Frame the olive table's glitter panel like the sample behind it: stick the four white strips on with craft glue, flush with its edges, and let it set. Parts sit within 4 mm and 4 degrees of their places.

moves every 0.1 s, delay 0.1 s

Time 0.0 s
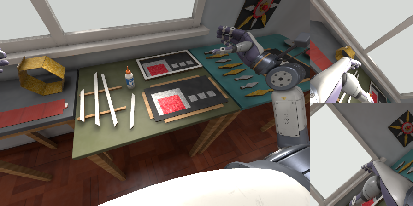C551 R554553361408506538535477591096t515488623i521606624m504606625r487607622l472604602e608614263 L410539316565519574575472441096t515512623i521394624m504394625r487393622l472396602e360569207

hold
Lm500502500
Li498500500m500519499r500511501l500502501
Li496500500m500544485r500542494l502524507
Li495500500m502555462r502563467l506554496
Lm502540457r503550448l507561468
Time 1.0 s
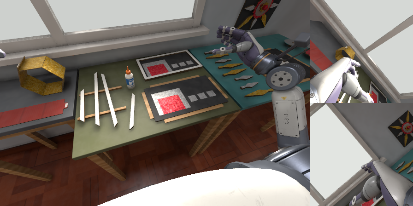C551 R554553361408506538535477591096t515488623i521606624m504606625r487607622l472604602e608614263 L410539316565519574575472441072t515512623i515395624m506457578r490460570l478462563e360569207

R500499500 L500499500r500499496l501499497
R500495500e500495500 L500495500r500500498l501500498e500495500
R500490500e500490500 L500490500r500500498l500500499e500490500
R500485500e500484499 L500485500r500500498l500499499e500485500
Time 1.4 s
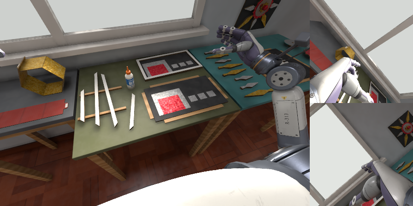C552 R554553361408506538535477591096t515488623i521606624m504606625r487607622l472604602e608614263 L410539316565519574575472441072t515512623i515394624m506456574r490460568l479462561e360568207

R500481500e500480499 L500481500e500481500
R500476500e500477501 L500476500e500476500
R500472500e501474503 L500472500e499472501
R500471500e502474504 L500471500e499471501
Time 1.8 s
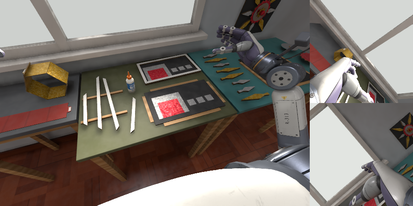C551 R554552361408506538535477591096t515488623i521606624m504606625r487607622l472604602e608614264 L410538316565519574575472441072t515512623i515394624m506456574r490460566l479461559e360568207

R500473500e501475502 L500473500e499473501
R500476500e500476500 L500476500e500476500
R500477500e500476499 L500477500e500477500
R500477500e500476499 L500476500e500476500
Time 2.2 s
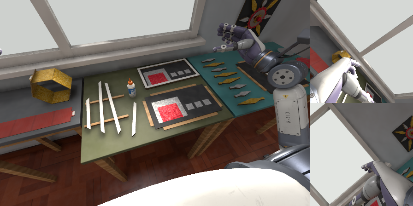C551 R554552361408506538535476590096t515488623i521606624m504606625r487607622l472604602e608613264 L410537316565519574575472441072t515512623i515394624m506456574r490460566l479461559e359567207

R500476500e500476500 L500475500e500475500
R500477500e500476500 L500476500e500476500
R500478500e499478499 L500478500e500478500
R500477500e500477500 L500478500e500477500
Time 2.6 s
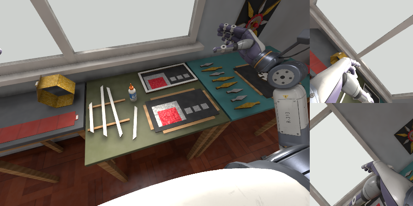C551 R554552361408506538535477591096t515488623i521606624m504606625r487607622l472604602e608613264 L410537316565519574575472441072t515512623i515394624m506456574r490460566l479461559e359567207

R500477500e500477500 L500477500e500477500
R500476500e500477501 L500476500e500476500
R500477500e500478500 L500477500e500477500
R500478500e499478499 L500478500e500478500
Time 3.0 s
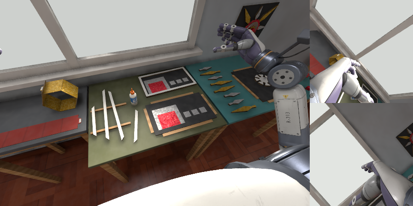C551 R554551361408506538535477591096t515488623i521606624m504606625r487607622l472604602e608613265 L410537316565519574575472441072t515512623i515394624m506456574r490460566l479461559e359567207

R500478500e500477499 L500478500e500478500
R500477500e500477499 L500477500e500477500
R500477500e500477499 L500477500e500477500
R500477500e500477500 L500477500e500477500
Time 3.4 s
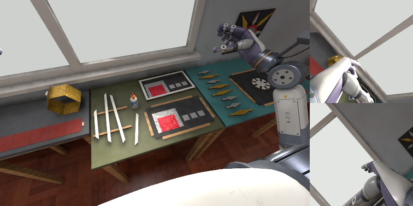C551 R554552361408506538535477591096t515488623i521606624m504606625r487607622l472604602e608613264 L410537316565519574575472441072t515512623i515394624m506456574r490460566l479461559e359567207

R500477500e500477500 L500476500e500477501
R500477500e500477500 L500477500e500477500
R500477500e500477500 L500478500e500477500
R500477500e500477500 L500478500e500477500
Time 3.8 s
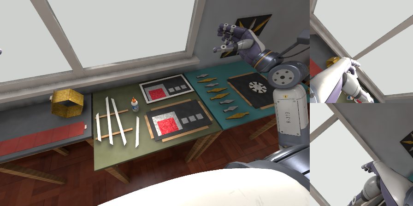C551 R554552361408506538535477591096t515488623i521606624m504606625r487607622l472604602e608613264 L410537316565519574575472441072t515512623i515394624m506456574r490460566l479461559e359567207

R500479500e499478499 L500479500e500478500
R500482500e498479497 L500481500e501481499
R500487500e497484496 L500487500e501486499
R500492500e498490497 L500492500
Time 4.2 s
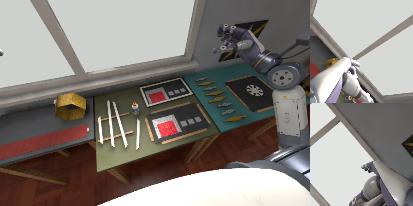C551 R554553361408506538535477591096t515488623i521606624m504606625r487607622l472604602e608614263 L410539316565519574575472441072t515512623i515394624m506456574r490460566l479461559e360568207

hold
hold
hold
R496505500t500510501i500490501m500489500r500489500l500492504
R492512500499499500500t500512501i500488501m500488500r500488500l500491505
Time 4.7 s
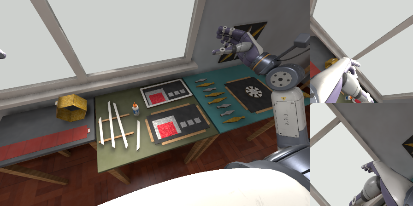C552 R554554361408506538535477591096t515488623i521605624m504606625r487606622l472604602e607615263 L410539316565519574575472441072t515512623i515394624m506456574r490460566l479461559e360569207

R485523501498499500500t500514501i500487500m500488500r500489500
R479532502498498500500t500512500i500489500m500488500r500488500l501493503
R472544502497498499500t500505500i500498500m500498500r500493500l501494502
R467553502496498499500t501519499i500490500m500494499r500493500l500492502
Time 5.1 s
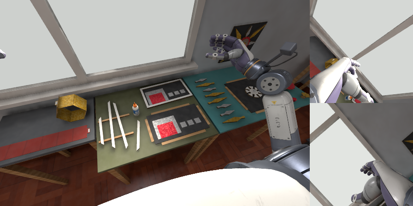C551 R548563362407507536534478592068t515505625i521588625m504589625r488589622l472593608e603619259 L410539316565519574575472441072t515512623i515394624m506456574r490460566l479461559e360569207

R462560502496497499500t500505500i500497500m500499500r500497500l500495501
R460563503496497499500t501519498i500489499m500493499 L500500500
R459565503495497499500t499494500i500501500m500497500
R460564503495497499500
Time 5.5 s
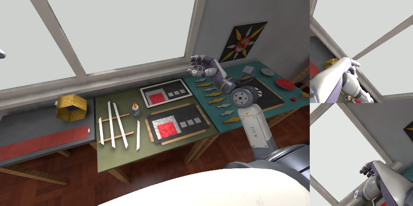C551 R533587363406510532530483594047t516520624i521580625m504585625r488585622l472587609e594625254 L410539316565519574575472441072t515512623i515394624m506456574r490460566l479461559e360569207

R460564503495497499500e479512495
R460565503495497499500e481511499
R460564503495497499500e483509503
R460564503495497499500e488506509
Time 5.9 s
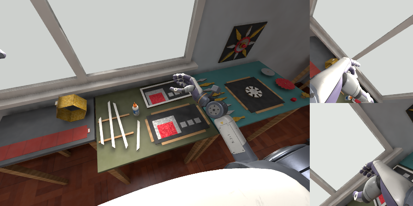C551 R518611364405513528526489596059t514510624i521584625m504584625r488585622l472587609e588629254 L410539316565519574575472441072t515512623i515394624m506456574r490460566l479461559e360569207

R460564503495497499500e492503516
R459565503495497499500e505496530
R460563504496497499500e515486547
R464560503496497499500e513482554
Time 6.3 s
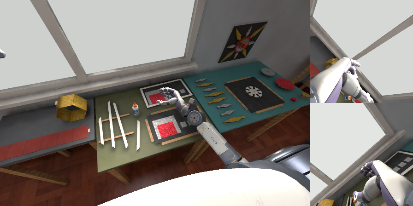C551 R502636365404515523522495597059t514510624i521584625m504584625r488585622l472587609e589627265 L410539316565519574575472441072t515512623i515394624m506456574r490460566l479461559e360568207

R471553502496498499500e501487547
R475543501496498499500e491494534
R481531501e488499521
R486520500
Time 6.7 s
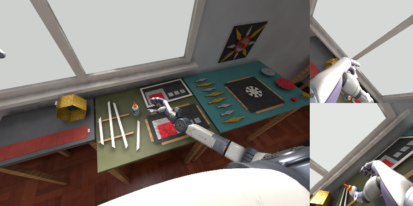C552 R491655366403516519519499598059t514510624i521584625m504584625r488585622l472587609e588624280 L410539316565519574575472441072t515512623i515394624m506456574r490460566l479461559e360568207

R493511500499499499500
hold
hold
hold
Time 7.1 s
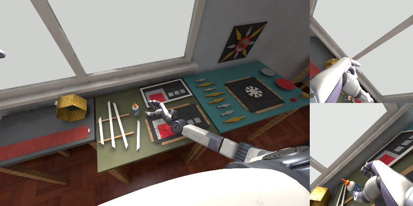C552 R488659366403517518518500598059t514510624i521584625m504584625r488585622l472587609e586624282 L410539316565519574575472441072t515512623i515394624m506456574r490460566l479461559e360569207

hold
R496501500
R491503501
R483506503
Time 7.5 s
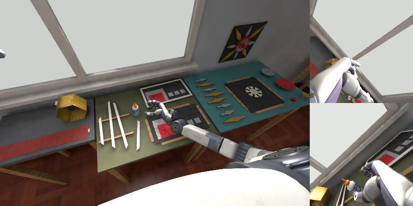C551 R487659366403517518518500598059t514510624i521584625m504584625r488585622l472587609e585624282 L410539316565519574575472441072t515512623i515394624m506456574r490460566l479461559e360569207

R477508504
R471509505
R469510505
R470510505
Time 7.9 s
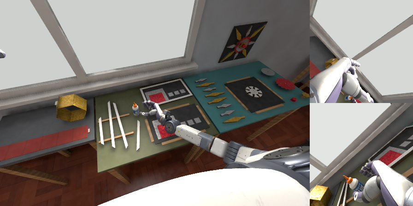C551 R476663368403517518518500598059t514510624i521584625m504584625r488585622l472587609e575627284 L410539316565519574575472441072t515512623i515394624m506456574r490460566l479461559e360569207

R473509505t501505500i500495500m500495500r500495500l500495500
R479506504
R486505502t500505500i500495500m500495500r500495500l500496500
R493502502500501500500t500504500i500495500m500495500r500495500l500496500
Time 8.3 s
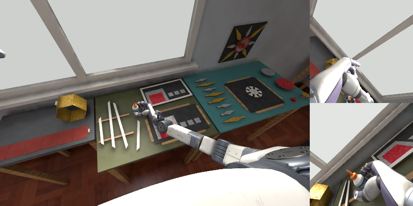C552 R468665369403517518518500598050t515514624i521579625m504579625r488580622l473582609e567628287 L410539316565519574575472441072t515512623i515394624m506456574r490460566l479461559e360569207

Rt500504500i500495500r500495500l500496500
R500500500t500504500i500495500m500496500r500495500l500496500
Rt500504500i500495500m500496500r500495500l500496500
Rt500504500i500495500m500496500r500495500l500496500
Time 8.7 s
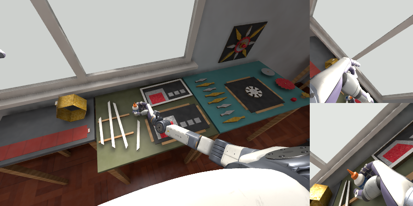C551 R467666369403517519519500598040t515519624i521573626m504574625r488574622l472577609e566629287 L410539316565519574575472441072t515512623i515394624m506456574r490460566l479461559e360569207

Rt500504500i500494500m500496500r500495500l500496500
Rt500504500i500494500m500496500r500495500l500495500
Rt500499500i500499500m500496501r500494500l500495500
Rm500496501r500500499l500495500
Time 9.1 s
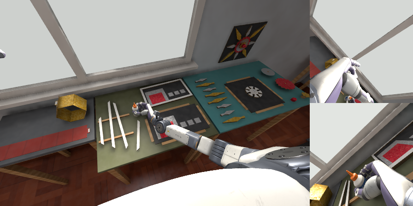C551 R467666369403517519519500598034t515520625i521568626m504570625r488569622l472571609e566629287 L410539316565519574575472441072t515512623i515394624m506456574r490460566l479461559e360569207

Rm500495500l500495500
Rm500494500r500502500l500495500
Rt501512498i500494499m500497499r500499500l500496500
Rt502524495i500488497m500496498
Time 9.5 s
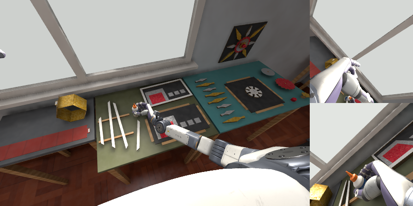C551 R467666369403517519519500598033t515519625i521568625m504567626r488570622l472565609e566629287 L410539316565519574575472441072t515512623i515394624m506456574r490460566l479461559e360569207

Rt502532491i499485495m500493496r500496499
Rt502529491m500491496e505494510
Rt501528491i499483495m500489496l500498500e507490517
Re508487521
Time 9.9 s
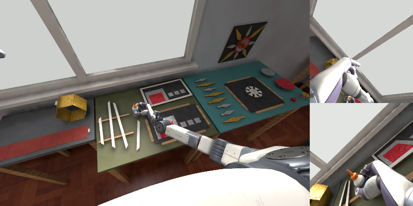C551 R467665369403517519519500598029t516523624i520567625m504567626r487568621l472563609e567627290 L410539316565519574575472441072t515512623i515394624m506456574r490460566l479461559e360569207

Re507487520
Re506486521
Re504486522
Re503484522
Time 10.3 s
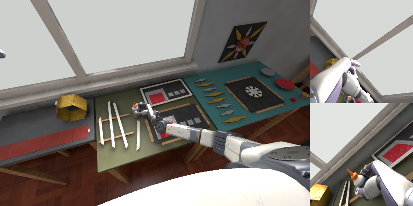C551 R467666369403517519519500598029t516523624i520567625m503567626r487568621l472562609e570622298 L410539316565519574575472441072t515512623i515394624m506456574r490460566l479461559e360569207

Re501484522
Re501485519
R500497500
R500493500
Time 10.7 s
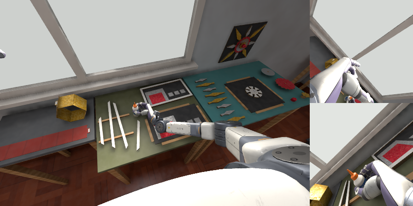C551 R467665369403517519519500598029t516523624i520567625m503567626r487568621l472562609e570617304 L410539316565519574575472441072t515512623i515394624m506456574r490460566l479461559e360569207

R500486500499500501500
R500481500497501502500
R501476499493502505500
R501475499489504508500t500528492
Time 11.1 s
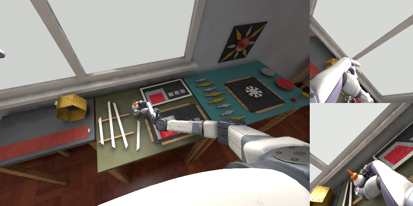C552 R467659369403515519520505598029t516523624i520567625m503567626r487568621l472562609e574615304 L410539316565519574575472441072t515512623i515394624m506456574r490460566l479461559e360568207

R502477499484506512500
R502482498479508516500
R503488497476509518500e507496501
R504493497473510520500
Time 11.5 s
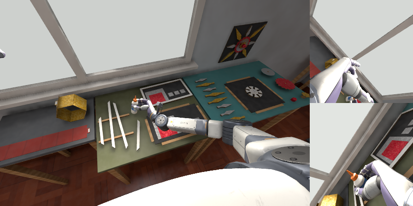C552 R469651369404503526526533591029t515522624i520566625m503567626r487568621l472562609e578614303 L410539316565519574575472441072t515512623i515394624m506456574r490460566l479461559e360568207

R503497497473511520500
R503500497472511520500
R502501497472511520500
R503501497472510521500
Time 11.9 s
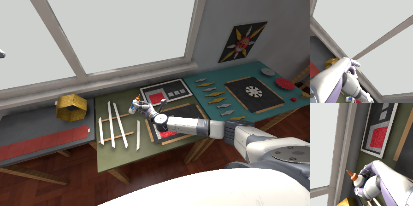C552 R470650368410490542523570568029t515522624i520566625m503567626r487568621l472562609e578615303 L410539316565519574575472441072t515512623i515394624m506456574r490460566l479461559e360569207

R503503497473510521500
R503504497473510520500
R502504497472511520500e500506493
R502504497472511520500
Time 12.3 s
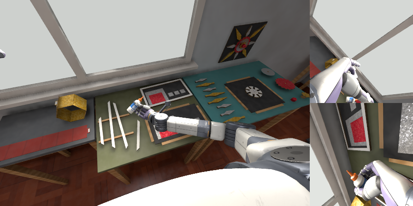C552 R471651368420484559508593535029t515522624i520566625m503567626r487568621l472562609e579616301 L410539316565519574575472441072t515512623i515394624m506456574r490460566l479461559e360568207

R502505496472510520500
R502504496473510520500
R502504497472511521500
R503505497472511520500
